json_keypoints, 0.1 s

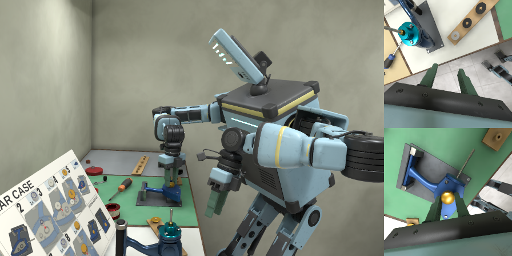R 393 -141 74, 0 1 -100, -94 -34 0, 31. L 444 275 156, 29 2 -96, -81 -53 -26, 49. Base. Camera 868 918 540, -45 -87 -19, -89 45 7
{"right": {"points": [393.4, -143.2, 193.9, 416.9, -132.9, 74.0, 369.2, -150.1, 73.9]}, "left": {"points": [409.2, 272.8, 270.6, 415.7, 257.3, 146.9, 471.7, 293.6, 164.6]}, "base": [0.0, 0.0, 0.000]}

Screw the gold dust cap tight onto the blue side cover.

{"right": {"points": [394.2, -143.4, 191.9, 403.4, -141.2, 71.9, 383.6, -144.2, 71.9]}, "left": {"points": [409.5, 272.5, 270.6, 415.9, 257.0, 146.8, 472.0, 293.3, 164.4]}, "base": [0.1, 0.0, 0.000]}
